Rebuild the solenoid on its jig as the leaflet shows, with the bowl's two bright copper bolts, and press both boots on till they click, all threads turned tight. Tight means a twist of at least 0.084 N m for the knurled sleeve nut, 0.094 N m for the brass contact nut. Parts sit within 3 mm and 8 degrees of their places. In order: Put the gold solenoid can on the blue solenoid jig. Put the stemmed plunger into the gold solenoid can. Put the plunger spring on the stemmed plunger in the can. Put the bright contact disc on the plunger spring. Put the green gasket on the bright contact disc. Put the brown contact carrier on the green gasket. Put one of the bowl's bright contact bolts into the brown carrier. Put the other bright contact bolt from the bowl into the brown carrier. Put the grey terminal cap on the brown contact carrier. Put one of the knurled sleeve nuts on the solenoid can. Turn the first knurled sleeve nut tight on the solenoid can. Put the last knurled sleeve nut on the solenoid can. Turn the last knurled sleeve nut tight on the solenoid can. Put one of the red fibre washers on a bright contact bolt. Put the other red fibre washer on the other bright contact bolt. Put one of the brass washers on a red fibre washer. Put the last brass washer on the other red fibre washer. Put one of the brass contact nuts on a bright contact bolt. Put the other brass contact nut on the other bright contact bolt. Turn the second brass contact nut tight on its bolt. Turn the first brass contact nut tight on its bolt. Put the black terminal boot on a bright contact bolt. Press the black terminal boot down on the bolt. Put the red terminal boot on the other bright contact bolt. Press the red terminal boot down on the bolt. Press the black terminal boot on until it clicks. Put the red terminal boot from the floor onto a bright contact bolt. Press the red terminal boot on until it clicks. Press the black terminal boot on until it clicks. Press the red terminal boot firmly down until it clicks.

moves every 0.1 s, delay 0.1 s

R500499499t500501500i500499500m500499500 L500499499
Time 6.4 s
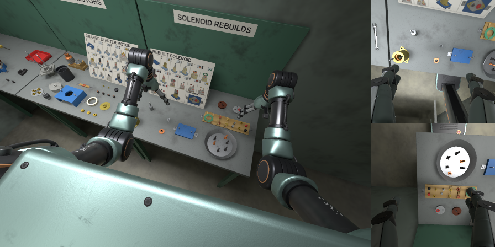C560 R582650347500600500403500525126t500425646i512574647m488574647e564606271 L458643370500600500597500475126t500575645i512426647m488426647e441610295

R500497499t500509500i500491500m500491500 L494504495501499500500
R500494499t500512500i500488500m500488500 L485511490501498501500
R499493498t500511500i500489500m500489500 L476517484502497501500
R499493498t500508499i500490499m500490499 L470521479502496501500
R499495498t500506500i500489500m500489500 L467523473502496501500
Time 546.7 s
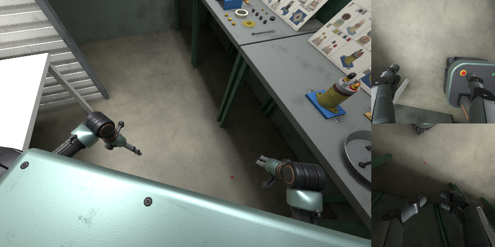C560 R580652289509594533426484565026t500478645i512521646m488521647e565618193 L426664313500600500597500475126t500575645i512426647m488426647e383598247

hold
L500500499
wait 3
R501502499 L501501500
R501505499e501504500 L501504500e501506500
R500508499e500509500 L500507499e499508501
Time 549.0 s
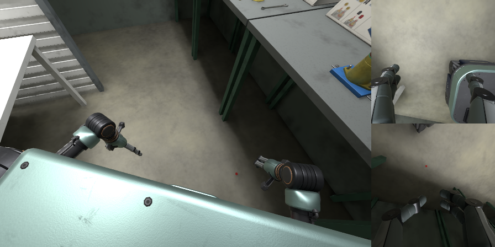C559 R580654289509594533426484565026t500478645i512521646m488521647e564618193 L426666313500600500597500475126t500575645i512426647m488426647e385599246

R500520499e500520500 L500519500e500520500
R500518499e500520500 L500518499e499519500
R500518500e500520500 L500518499e499519500
R500518500e500520500 L500518500e500519500
R500519500e500520500 L500519500e500520500
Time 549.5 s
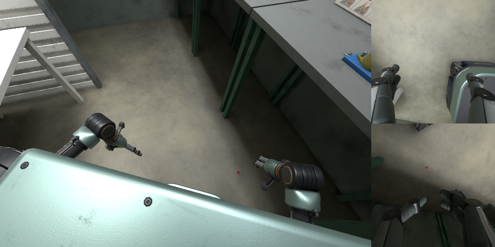C559 R580654289509594533426484565026t500478645i512521646m488521647e564619193 L426666313500600500597500475126t500575645i512426647m488426647e384600246

R500521499e500520500 L500521500e501521500
R500520499e500520500 L500520500e500521500
R500519500e500520500 L500518500e499520501
R500520500e500521500 L500519499e500521500
R500519500e500520500 L500519499e500520500
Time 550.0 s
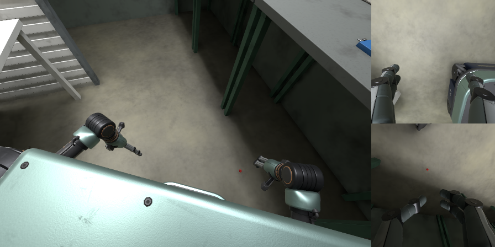C559 R580654289509594533426484565026t500478645i512521646m488521647e564619193 L426666313500600500597500475126t500575645i512426647m488426647e384600246

R500520499e500520500 L501520499e501521499
R500519500e501520500 L500519500e500520500
R500519500e500520500 L500518500e500519501
R500520500e500520500 L500519500e500520500
R500519499e500520500 L500519500e500520500
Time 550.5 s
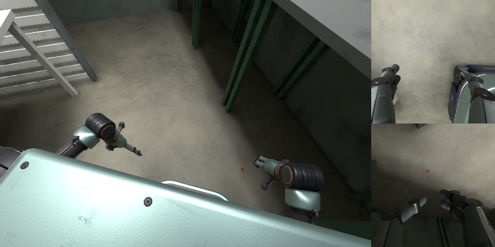C559 R580654289509594533426484565026t500478645i512521646m488521647e564619193 L426666313500600500597500475126t500575645i512426647m488426647e384600246

R500521499e500521500 L500521500e501521500
R501520500e500520500 L500520500e500521500
R501519500e501520500 L500518500e499520500
R500519500e501520500 L500518500e499519500
R500519500e500521500 L500519499e500520500
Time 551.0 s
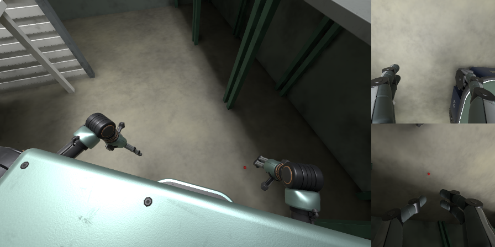C559 R580654289509594533426484565026t500478645i512521646m488521647e564619193 L426666313500600500597500475126t500575645i512426647m488426647e384600246

R500518500e500520500 L500519499e500520500
R500518500e500520500 L500518500e500519500
R500517499e501520500 L500516500e498518501
R500514499e502521501 L500514500e495516503
R500510500e502516501 L500510500e496512502
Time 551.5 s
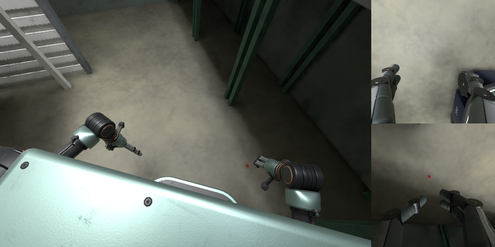C559 R580654289509594533426484565026t500478645i512521646m488521647e565619193 L426665313500600500597500475126t500575645i512426647m488426647e383599247

R500506500e500508501 L501506500e499507501
R500503500
hold
hold
hold
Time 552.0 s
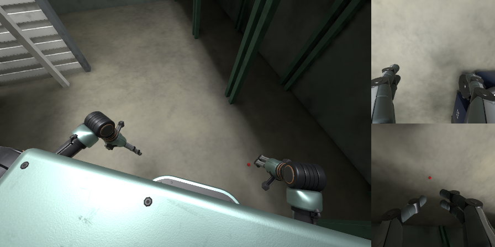C559 R580653289509594533426484565026t500478645i512521646m488521647e565618193 L426664313500600500597500475126t500575645i512426647m488426647e383598247

R502504504499500500500
R504510509497500501500
R508518518493500502500
R511525525491500503500
R512530527490500503500
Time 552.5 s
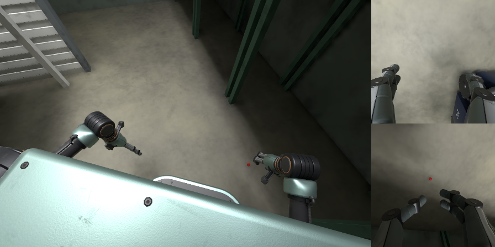C559 R583660296506597525426488566026t500478645i512521646m488521647e566621206 L426664313500600500597500475126t500575645i512426647m488426647e383598247

R511533524490500503500
R509532519492500502500
R507531514494501501500
R506531509495500501500
R505532506495500501500
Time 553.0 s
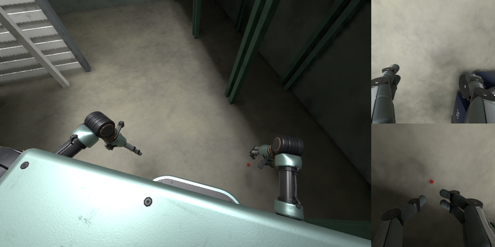C560 R588679305502600509427495568026t500478645i512521646m488521647e567623223 L426664313500600500597500475126t500575645i512426647m488426647e383598247

R504532506496500501500
R504532506496500501500
R504530505496500501500
R504527505497500501500
R503519504498500501500
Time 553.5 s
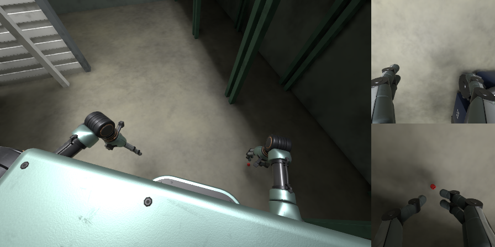C560 R590696308500600501427499568026t500478645i512521646m488521647e568622233 L426664313500600500597500475126t500575645i512426647m488426647e383598247

R502511502499500500500
R501504501
R500501500
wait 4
R499499500
R499499501
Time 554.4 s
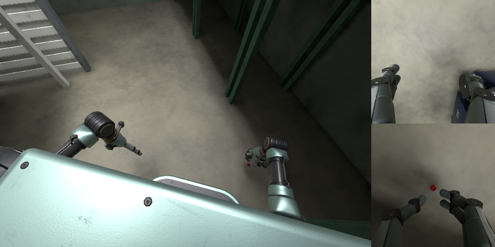C560 R590699309500600500427500568026t500478645i512521646m488521647e568622235 L426664313500600500597500475126t500575645i512426647m488426647e383598247

hold
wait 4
R500500500
hold
hold
hold
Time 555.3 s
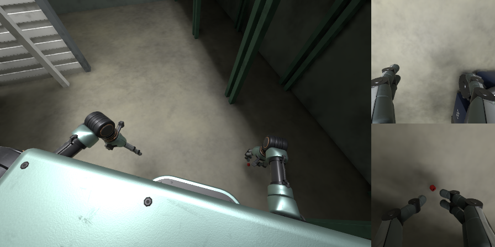C560 R590699309500600500427500568026t500478645i512521646m488521647e568622235 L426664313500600500597500475126t500575645i512426647m488426647e383598247

R500500500504510501500t500502500i500499500m500498500
R500501499508522502500t500507498i500495499m500494499
R500502497512534504500t500503499i500498499m500498499
R500502498516544507500t500499500i500500501m500501500
R500503498517548511500t500497501i500501501m500502501
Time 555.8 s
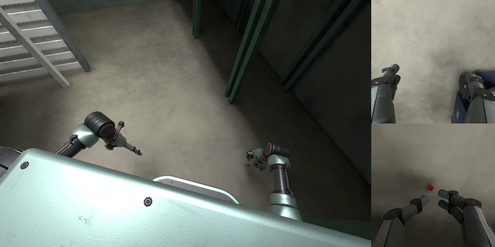C560 R590700309499598518468482593020t500482644i512518646m488518646e569623225 L426664313500600500597500475126t500575645i512426647m488426647e383598247

R500503498517548515500i500501501
R500503498517546518500
R500503497517546521500
R499504497517545525500
R499504498516541527500
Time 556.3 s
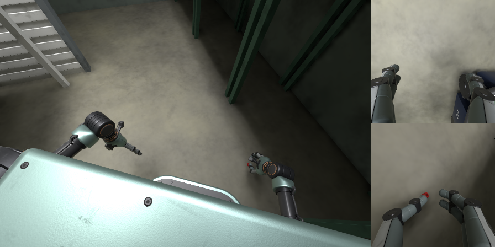C559 R589702309495586551559461571023t500480645i512519647m488520647e571621209 L426664313500600500597500475126t500575645i512426647m488426647e383598247

R500508499512532523500
R501511499509522516500
R500512499505512509500
R499510499
R499505501
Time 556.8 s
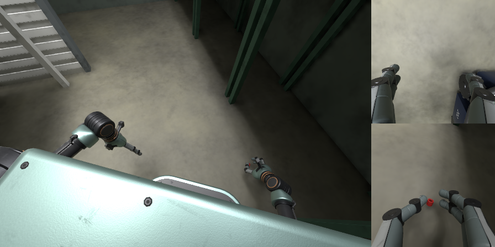C559 R589707309495577564588473539023t500480645i512519647m488520647e571621207 L426664313500600500597500475126t500575645i512426647m488426647e383598247

R500501501
hold
hold
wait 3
R500504500
R501509501
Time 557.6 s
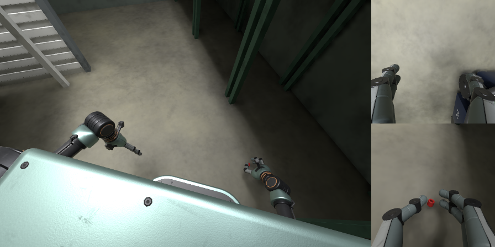C559 R589708309495577564588473539023t500480645i512519647m488520647e570621208 L426664313500600500597500475126t500575645i512426647m488426647e383598247

R500512501
R500512500500499499500
R500510500
R500507500500500500500
R500506499
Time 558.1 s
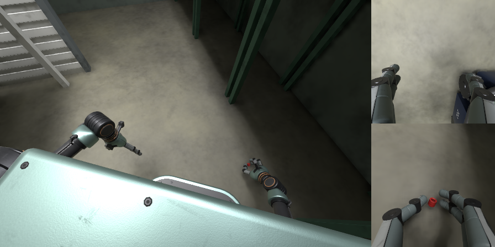C559 R590714309495577564588473540022t500480645i512519647m488520647e570622212 L426664313500600500597500475126t500575645i512426647m488426647e383598247

R500505500
R501505500t500499501
R501505500
Rt500498502
hold
Rt500497503
Rt500496503
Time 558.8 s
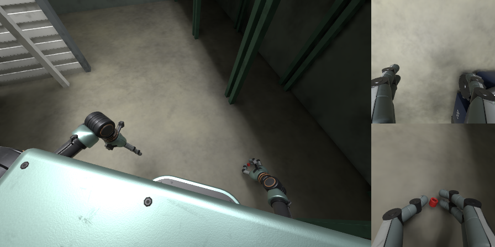C559 R590714309494577564588474540021t500481645i512519647m488520647e571622213 L427665313500600500597500475126t500575645i512426647m488426647e384598247

hold
hold
R500501499t500495502
R500497498
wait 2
R499499500t500499500
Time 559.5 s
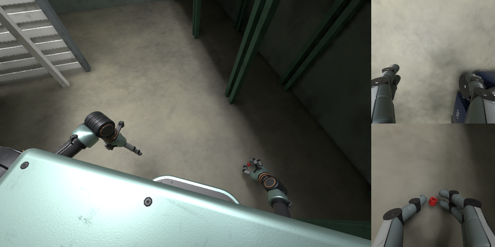C559 R589713309495577564588473540025t500478647i512519647m488520647e570622211 L426664313500600500597500475126t500575645i512426647m488426647e383598247

hold
R500499500t500500499
Rt500502499
Rt500507499i500495500m500495500
Rm500494500
Rt500506500i500495500m500494500
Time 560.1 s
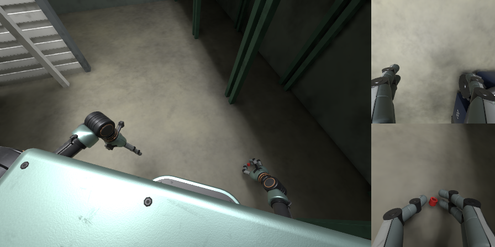C559 R589713309495577564588473540017t500482646i512516647m488516647e570622211 L426664313500600500597500475126t500575645i512426647m488426647e383598247

Rt500505500i500494500m500494500
Rt500505500i500495500m500494500
Rt500506500i500494500m500494500
Rt500500499i500494500m500499499
Ri500494500
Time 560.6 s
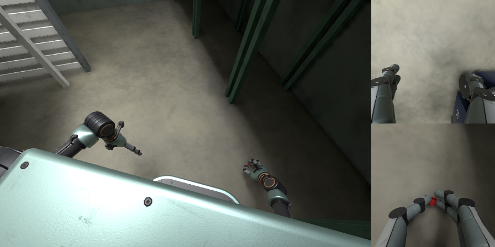C559 R589713309495577564588473540007t500487646i512510647m488513648e570622211 L426664313500600500597500475126t500575645i512426647m488426647e383598247

Rt500504499i500499499m500494498
Rt500508498i500498498m500493498
hold
Rm500493497
Rm500492497
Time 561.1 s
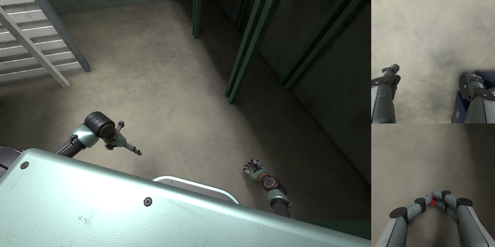C559 R589713309495577564588473540003t500489645i512505645m488513648e570622211 L426664313500600500597500475126t500575645i512426647m488426647e383598247

hold
hold
R500499501496497499500
R500498503491494499500
R500498504487492498500
R499498504484490496500
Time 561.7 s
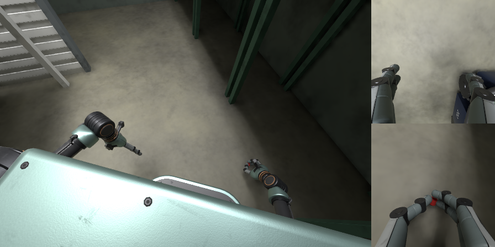C559 R589713309492582556585475547002t500489645i512505645m488512648e571622214 L426664313500600500597500475126t500575645i512426647m488426647e383598247

R499499504482489495500
R499499505481489494500
R498499505481489493500
R498500504482488493500
R498500503483489493500
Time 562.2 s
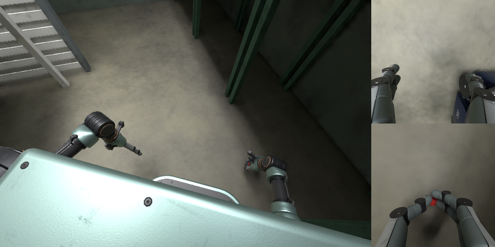C560 R588713311494597524570487570002t500489645i512505645m488512648e569622231 L426664313500600500597500475126t500575645i512426647m488426647e383598247

R497500504485490492500
R497500503488492493500
R498500502490493494500
R499500501494496497500
R500499501
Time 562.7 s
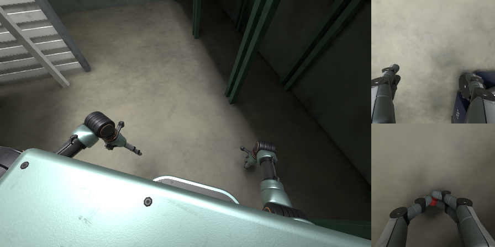C560 R588714311504600501557497582002t500489645i512505645m488512648e566620242 L426664313500600500597500475126t500575645i512426647m488426647e383598247

hold
hold
Rt500503499m500494498
Rt500501500m500498499
Rt500499500i500501500m500501500
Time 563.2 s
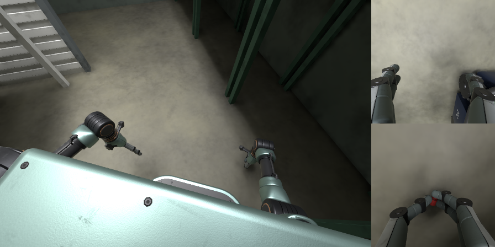C560 R588714312504600499557498582003t500489646i512505645m488513648e566620244 L426664313500600500597500475126t500575645i512426647m488426647e383598247

Rt500498500i500503500m500502500
Rt500497500i500504500m500503500
Rt500496499i500505500m500504499
Rt500492500i500510501m500506499
Ri500510501
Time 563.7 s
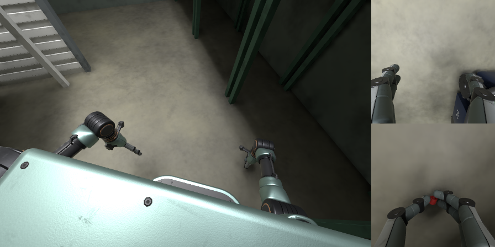C560 R588714312504600499557498582013t500484645i512511645m488517647e566620244 L426664313500600500597500475126t500575645i512426647m488426647e383598247

Ri500508501m500503499
Rm500501500
hold
hold
Rm500499500
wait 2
R500498499502500501500t500503499i500499500m500498499
R500496499505500502500t500505499i500497500m500496499
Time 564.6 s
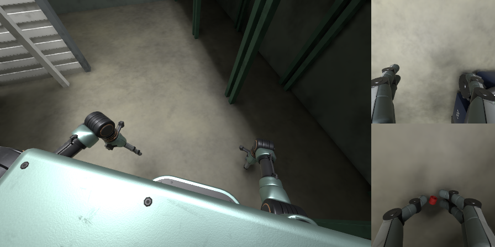C560 R588714312504600499557498582023t500479646i512519646m488520647e566620243 L426664313500600500597500475126t500575645i512426647m488426647e383598247

R501496498509499505500t500502499i500499500m500498499
R502497497513499508500t500499500m500500501
R502498496515499509500m500501501
R502498496515498509500
R501498497515498509500
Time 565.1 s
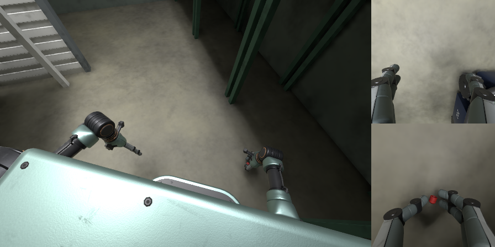C560 R588712311492598520556488582020t500481645i512518646m488518647e571622229 L426664313500600500597500475126t500575645i512426647m488426647e383598247

R501498497515499509500
R502498497515499509500
R502499497515499509500
R501501497515500509500
R501501497515500510500
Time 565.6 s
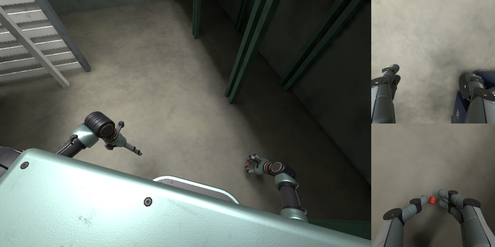C560 R588712310476586546557475578020t500481645i512518646m488518647e577621219 L426664313500600500597500475126t500575645i512426647m488426647e383598247

R501500497514500510500
R502500498514500510500
R501500499514500510500
R501500499513500509500
R501500499510500506500
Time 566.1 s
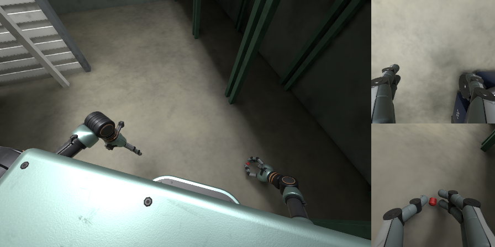C560 R589712309462565565563467570020t500481645i512518646m488518647e582620221 L426664313500600500597500475126t500575645i512426647m488426647e383598247

R501499500507500504500
hold
hold
hold
hold
hold
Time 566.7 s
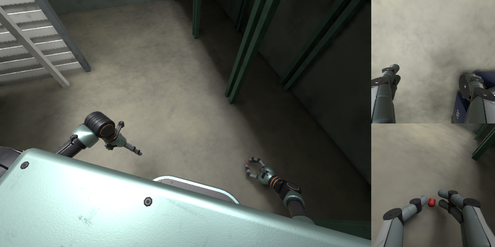C560 R589712309459558571565464567020t500481645i512518646m488518647e583619224 L426664313500600500597500475126t500575645i512426647m488426647e383598247

hold
R500502500499500502500
R500504500498500505500
R500504501498500504500
R500504500
hold
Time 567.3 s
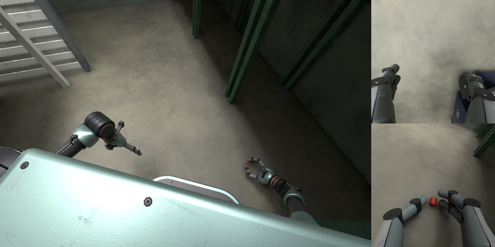C560 R589714309456557569567469568020t500481645i512518646m488518647e584619229 L426664313500600500597500475126t500575645i512426647m488426647e383598247

hold
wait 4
Rt500504500i500496500m500494499
hold
Rt500504500i500496500
Rt500504500i500496500m500495500
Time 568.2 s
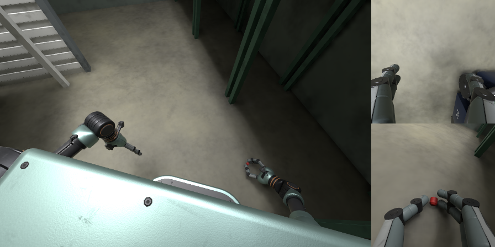C560 R589714309456557569566469568013t500484645i512515646m488514646e584619230 L426664313500600500597500475126t500575645i512426647m488426647e383598247

Rt500504500i500496500
Rt500499500i500496500m500501500
Ri500496500
Ri500496500
Ri500496500
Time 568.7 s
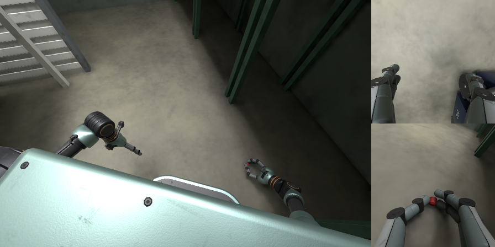C560 R589714309456557569566469568010t500484645i512509646m488514647e584619230 L426664313500600500597500475126t500575645i512426647m488426647e383598247

Ri500495500
Rt500502499i500499499m500498499
Rt500505499i500499499m500496499
Rt500504500i500499500m500496500
Rt500499500i500501500m500501500
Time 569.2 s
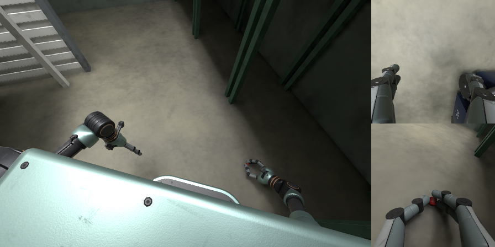C560 R589714309456557569566469568006t500486645i512506646m488513646e584619230 L426664313500600500597500475126t500575645i512426647m488426647e383598247

Rt500501499i500499500m500498499
hold
Rt500503499i500497499m500496499
R500499501498500499500
R499498502494500497500
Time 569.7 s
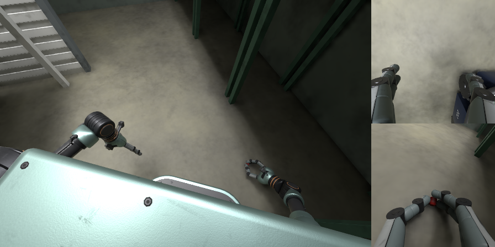C560 R589714309456557569566469568006t500486644i512504646m488513646e584619230 L426664313500600500597500475126t500575645i512426647m488426647e383598247

R498497502491500495500i500499500
R498496502490500493500
R498496503488500492500
R498496503487500492500
R498497504486500491500
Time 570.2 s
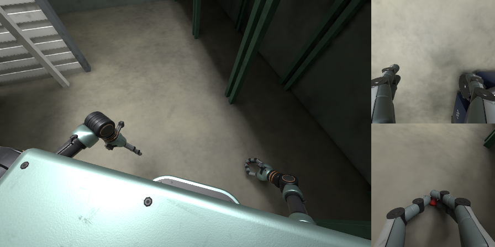C560 R588713310463572558563474573004t500486645i512503645m488513646e581620223 L426664313500600500597500475126t500575645i512426647m488426647e383598247

R498498504485500491500
R498498504485501491500
R498498504484501490500
R497498504483500489500
R498499504483500489500
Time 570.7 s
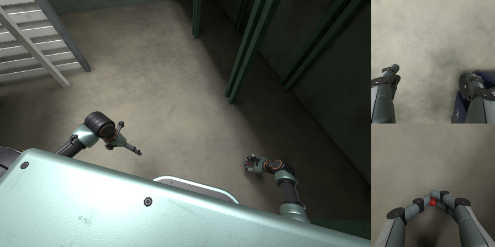C560 R587713312479592532560486579004t500486645i512503645m488513646e574622229 L426664313500600500597500475126t500575645i512426647m488426647e383598247

R498500504484500490500
R498500505484500490500
R498501504485500490500
R498501504486500491500
R498501503486500492500
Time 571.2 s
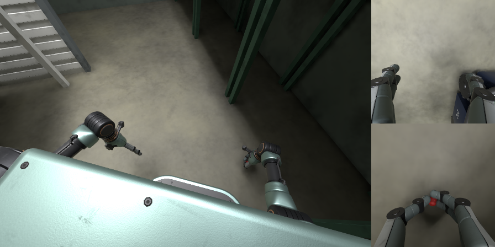C560 R587713313496600506559498581004t500486645i512503645m488513646e568620241 L426664313500600500597500475126t500575645i512426647m488426647e383598247

R497501503487500492500
R498501502489500493500
R499501503490500494500
R499500502492500495500
Rm500496499
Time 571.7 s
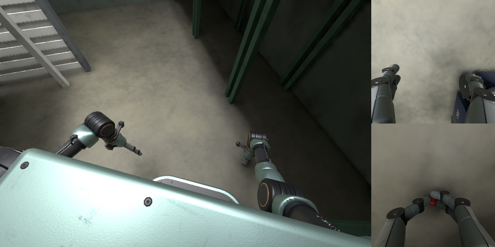C560 R586714314510598481559509580004t500486645i512503645m488513646e565613262 L426664313500600500597500475126t500575645i512426647m488426647e383598247

R499499500
hold
hold
Rm500496498
hold
hold
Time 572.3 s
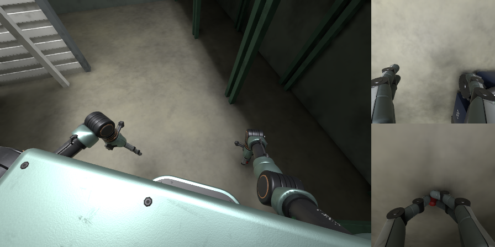C560 R586714314512597480559509580004t500486645i512503645m488512646e565612262 L426664313500600500597500475126t500575645i512426647m488426647e383598247

Rt500501500m500498500
Rt500501500m500500501
Rt500499500i500502500m500502500
Rt500497500i500503500m500503500
Rt500495500i500505500m500504499
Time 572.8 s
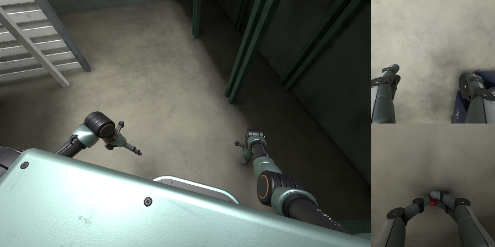C560 R586714314512597480559509580006t500485645i512503645m488514647e565612262 L426664313500600500597500475126t500575645i512426647m488426647e383598247

Rt500494500i500510501m500505500
Rt500497500i500512501m500503500
Ri500510501
Ri500507501
Ri500505501
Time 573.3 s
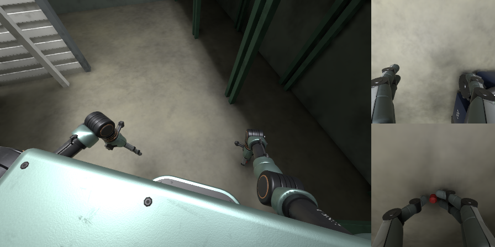C560 R586714314512597480559509580019t500480645i512515646m488518647e565612262 L426664313500600500597500475126t500575645i512426647m488426647e383598247

Ri500505501
Ri500505501
Ri500505501
Ri500505501
Ri500505502
Ri500505502
Ri500505502
Ri500506502
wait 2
R501499499503500501500
R501498498506500503500i500507502
R502500495511500505500 L500499499
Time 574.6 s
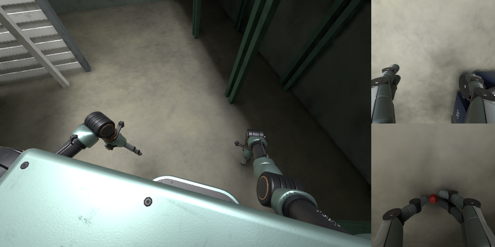C560 R586714314510598483559508580022t500480645i512520647m488518647e565615257 L426664313500600500597500475126t500575645i512426647m488426647e383598247

R502502495515500506500i500501500
R501502495512500506500i500497499
R501501497508501504500i500495499
hold
hold
